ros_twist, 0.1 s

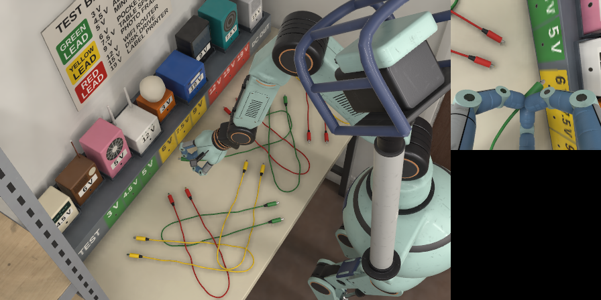R 490 180 95, 58 25 -78, 70 -64 31, 2, tips 0 -9 133, 6 4 130, -8 7 133. Base. Camera -164 806 1541, 34 -41 -84, -83 -55 -7

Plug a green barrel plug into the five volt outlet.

twist: {linear: {x: 0.049, y: 0.157, z: -0.016}, angular: {x: 0.05, y: -0.08, z: -0.67}}
gripper: {position: 0.000}
thumb: {thumb_x: 0.000, thumb_y: 0.000, thumb_z: 0.000}
index: {index_x: 0.000, index_y: 0.000, index_z: 0.000}
middle: {middle_x: 0.000, middle_y: 0.000, middle_z: 0.000}
cmd_vel: {linear: {x: 0.000, y: 0.000}, angular: {z: 0.00}}
